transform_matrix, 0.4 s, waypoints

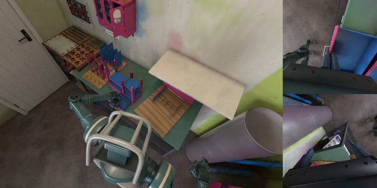R 305 -420 169, 42 0 -91, -85 34 -39, 110. L 342 394 53, 0 1 -100, 100 -1 0, 4. Base. Camera 10 -93 1234, 43 27 -86, 58 -82 3
right matrix: -0.312 -0.854 0.416 0.305 -0.939 0.345 0.003 -0.420 -0.146 -0.390 -0.909 0.169; gripper: 0.110
left matrix: 0.008 1.000 -0.003 0.342 1.000 -0.008 0.008 0.394 0.008 -0.003 -1.000 0.053; gripper: 0.004
base: 0.000 0.000 0.000

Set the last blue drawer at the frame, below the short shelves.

left matrix: 0.007 1.000 0.002 0.349 1.000 -0.007 0.009 0.391 0.009 0.002 -1.000 0.055; gripper: 0.000
base: 0.000 0.000 0.001
